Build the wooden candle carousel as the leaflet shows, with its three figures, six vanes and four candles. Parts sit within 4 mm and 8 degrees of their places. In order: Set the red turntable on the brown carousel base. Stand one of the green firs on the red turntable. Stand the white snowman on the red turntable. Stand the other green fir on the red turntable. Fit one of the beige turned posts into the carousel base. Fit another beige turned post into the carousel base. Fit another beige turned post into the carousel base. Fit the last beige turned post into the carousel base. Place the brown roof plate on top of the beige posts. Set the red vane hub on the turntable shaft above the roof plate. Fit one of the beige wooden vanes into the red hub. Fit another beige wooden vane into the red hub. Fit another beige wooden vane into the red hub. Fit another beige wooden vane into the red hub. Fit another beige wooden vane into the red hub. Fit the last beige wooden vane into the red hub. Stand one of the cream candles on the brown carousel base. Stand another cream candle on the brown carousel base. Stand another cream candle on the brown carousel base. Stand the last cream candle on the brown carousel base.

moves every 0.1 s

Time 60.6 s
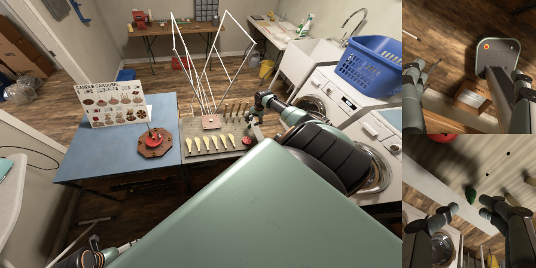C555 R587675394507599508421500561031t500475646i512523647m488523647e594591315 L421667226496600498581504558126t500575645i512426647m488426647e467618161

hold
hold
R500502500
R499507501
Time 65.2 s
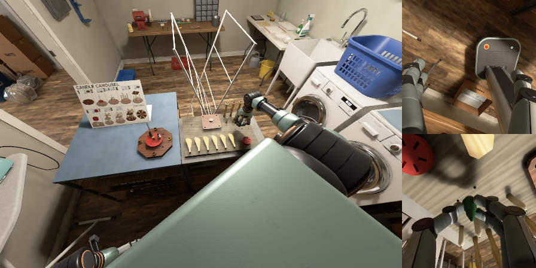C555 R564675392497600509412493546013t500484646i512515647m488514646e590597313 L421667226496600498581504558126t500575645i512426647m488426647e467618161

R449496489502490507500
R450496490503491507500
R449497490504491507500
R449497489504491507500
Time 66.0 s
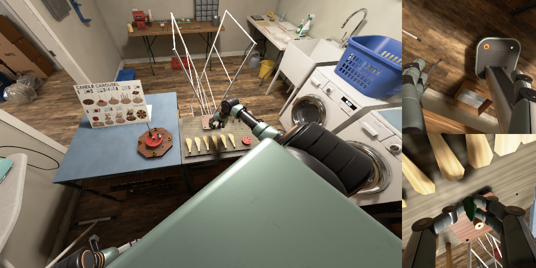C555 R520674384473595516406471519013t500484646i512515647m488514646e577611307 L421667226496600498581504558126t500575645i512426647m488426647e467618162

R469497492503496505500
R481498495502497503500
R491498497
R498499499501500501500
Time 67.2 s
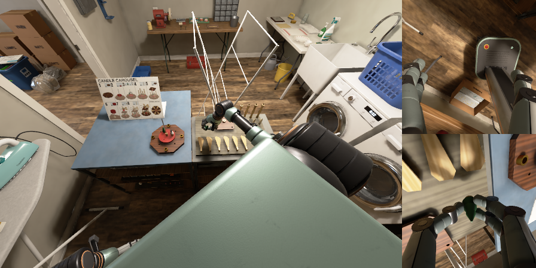C555 R510673382467593518408465514013t500484646i512515647m488514646e572615305 L421667226496600498581504558126t500575645i512426647m488426647e466618161

B507513531
hold
hold
hold
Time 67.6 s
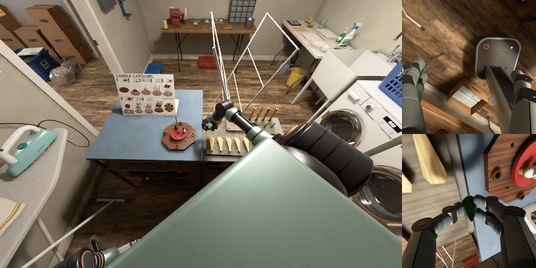C555 R511673382468593518407465514013t500484646i512515647m488514646e574615305 L422667226497600498581504558126t500575645i512426647m488426647e468618162

hold
Rm500496499
hold
hold
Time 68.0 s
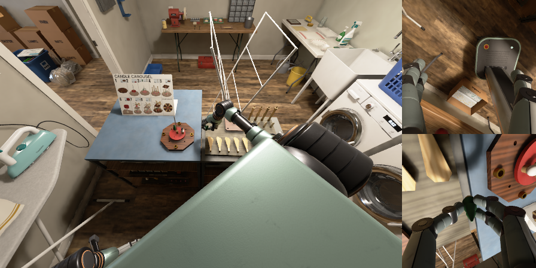C555 R511673382467593518407465514013t500485646i512515647m488514646e573615305 L421667226496600498581504558126t500575645i512426647m488426647e467618162

hold
hold
R495498496500499499500
R485496493499499498500
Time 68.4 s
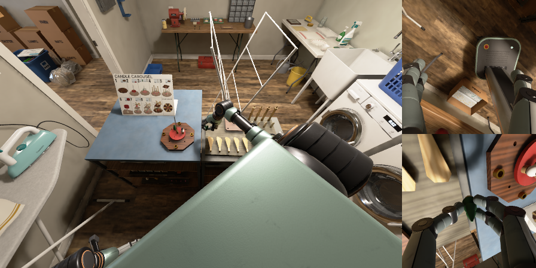C555 R509673382468593518407465514013t500485646i512515647m488514647e571615305 L421667226496600498581504558126t500575645i512426647m488426647e466618162

R471494488499499497500
R460493482498498495500
R453491479498497494500
R449489478498498493500
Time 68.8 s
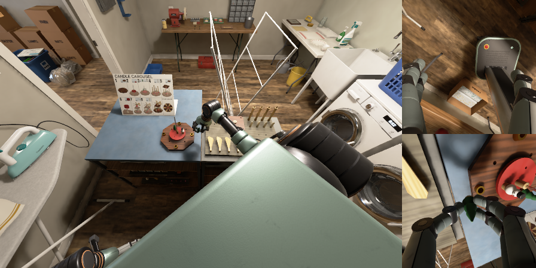C555 R494671375473595514405472512013t500485646i512515647m488514647e555621302 L421667226496600498581504558126t500575645i512426647m488426647e467618162

R450491479497499493500
R449493483497501493500
R447497493497504492500
R446500501496507491500
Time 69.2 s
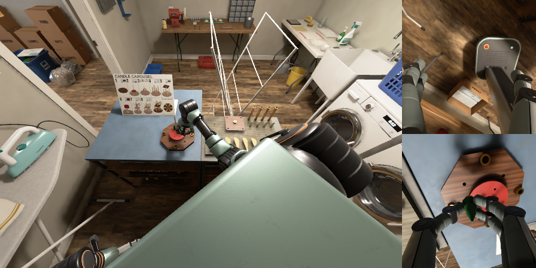C555 R472668370484598510403483515013t500485646i512515647m488514647e528622300 L421667226496600498581504558126t500575645i512426647m488426647e467618162

R454504507496509490500
R467507510498509492500
R483510507499506495500
R495511502
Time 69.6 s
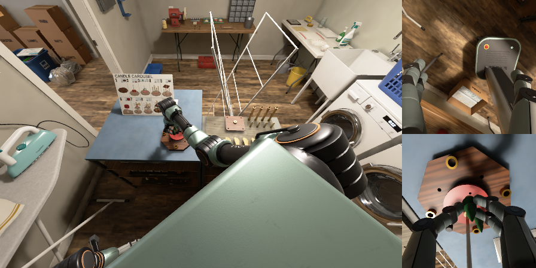C555 R457672373497600506404496526013t500485646i512515647m488514647e509611307 L422667226497600498581504558126t500575645i512426647m488426647e468618161

R500507500
hold
hold
hold
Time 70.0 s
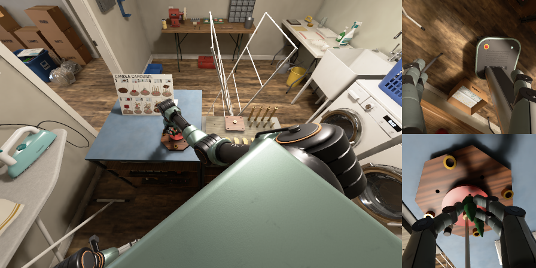C555 R457674373497600507404496527013t500485646i512515647m488514647e508610308 L421667226496600498581504558126t500575645i512426647m488426647e467618162

R501500499
hold
R501501499501500501500
R500505500501500502500
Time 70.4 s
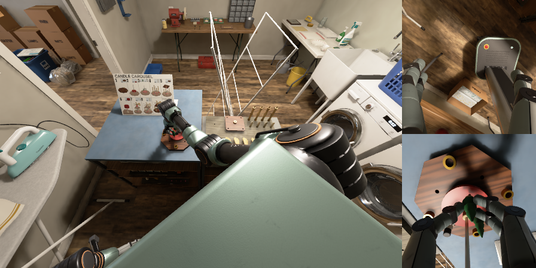C555 R457674373497600507404495527013t500485646i512515647m488514647e509611307 L421667226496600498581504558126t500575645i512426647m488426647e467618161

R500507500501500502500
R500504500
R501501499
R501500500
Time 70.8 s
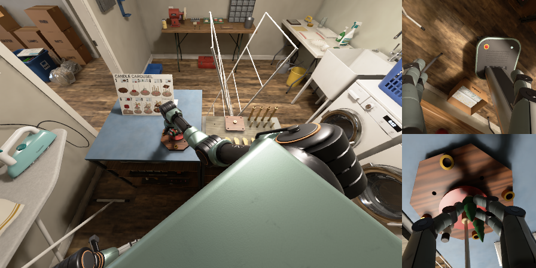C555 R456677373495600508404493527013t500485646i512515647m488514647e509611307 L421667226496600498581504558126t500575645i512426647m488426647e467618161

R501500500
R501500499
R501500499
R500500499
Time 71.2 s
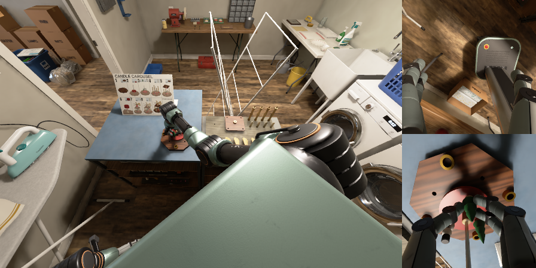C555 R457677373495600508404493527013t500485646i512515647m488514647e509611307 L421667226496600498581504558126t500575645i512426647m488426647e467618161

R500501500
R500502499
R501502499
hold
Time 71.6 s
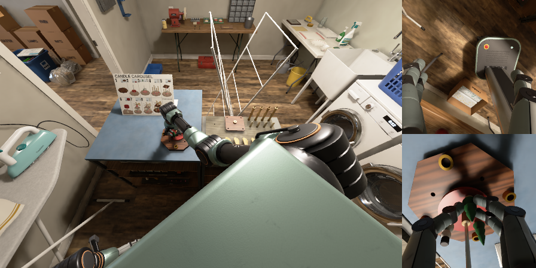C555 R456678373495600508404493527013t500485646i512515647m488514647e509611307 L421667226496600498581504558126t500575645i512426647m488426647e467618161

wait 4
R501499500
hold
R501499500
hold
